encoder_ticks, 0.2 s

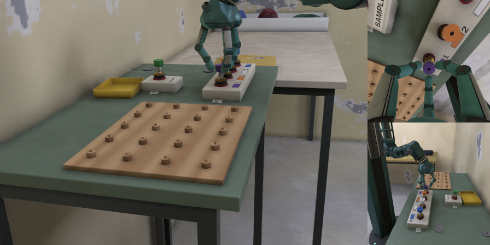R joints 19 -2 109 23 -74 144, 416 -73 82, 0 0 -100, -96 -29 0, 34, tips 0 -25 153, 22 12 152, -22 13 152. Torso joints 828. Base. Camera -71 785 292, 54 -77 -34, -82 -57 -4
2268,2027,3283,2312,1207,3690,34,0,-25,153,22,12,152,-22,13,152,828,0,0,2048

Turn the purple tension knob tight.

2312,2071,3231,2440,1079,3439,34,0,-25,152,21,13,152,-22,12,152,828,0,0,2048
